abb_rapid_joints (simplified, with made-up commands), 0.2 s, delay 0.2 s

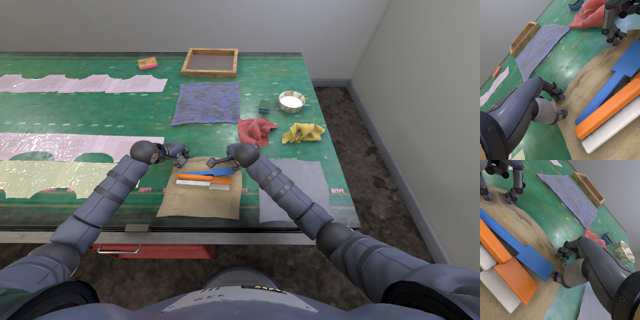R joints 26 3 -44 86 2 -70 31, 545 23 865, 0 0 -100, 97 26 0, 26, tips 14 29 125, 24 74 125, 6 66 125, -10 40 66, -21 39 60. L joints 18 33 -27 96 29 -60 13, 553 230 866, 0 0 -100, -97 26 0, 23, tips 14 -34 125, 24 -70 126, 6 -76 126, -10 -40 66, -21 -39 60. Torso joints 803. Base. Head 0 55. Camera 120 -1 1504, 57 0 -82, 0 -100 0
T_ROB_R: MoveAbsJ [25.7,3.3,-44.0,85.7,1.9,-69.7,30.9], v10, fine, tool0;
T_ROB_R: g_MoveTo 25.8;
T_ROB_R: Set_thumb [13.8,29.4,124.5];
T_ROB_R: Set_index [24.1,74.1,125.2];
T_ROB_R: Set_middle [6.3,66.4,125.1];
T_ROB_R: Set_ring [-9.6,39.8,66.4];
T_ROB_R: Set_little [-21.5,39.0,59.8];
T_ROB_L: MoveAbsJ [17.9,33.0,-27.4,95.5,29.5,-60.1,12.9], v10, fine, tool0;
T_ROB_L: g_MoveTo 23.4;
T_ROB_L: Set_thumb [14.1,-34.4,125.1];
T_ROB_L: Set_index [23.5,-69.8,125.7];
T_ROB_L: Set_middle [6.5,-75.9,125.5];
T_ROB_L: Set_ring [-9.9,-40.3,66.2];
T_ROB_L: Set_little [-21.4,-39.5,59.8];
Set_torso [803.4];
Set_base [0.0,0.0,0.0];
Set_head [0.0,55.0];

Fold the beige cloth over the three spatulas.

T_ROB_R: MoveAbsJ [25.6,3.2,-44.1,85.3,1.8,-69.4,30.9], v20, fine, tool0;
T_ROB_R: g_MoveTo 9.2;
T_ROB_R: Set_thumb [15.6,35.2,123.9];
T_ROB_R: Set_index [23.1,72.9,125.1];
T_ROB_R: Set_middle [6.3,65.8,124.9];
T_ROB_R: Set_ring [-9.6,39.7,66.3];
T_ROB_R: Set_little [-21.2,39.2,59.5];
T_ROB_L: MoveAbsJ [17.7,33.0,-27.4,95.2,29.6,-59.9,12.7], v20, fine, tool0;
T_ROB_L: g_MoveTo 0.0;
T_ROB_L: Set_thumb [17.1,-56.8,116.2];
T_ROB_L: Set_index [22.6,-56.8,122.2];
T_ROB_L: Set_middle [5.5,-64.4,122.3];
T_ROB_L: Set_ring [-9.9,-40.4,63.2];
T_ROB_L: Set_little [-20.4,-39.5,56.3];
Set_base [0.1,0.0,0.0];
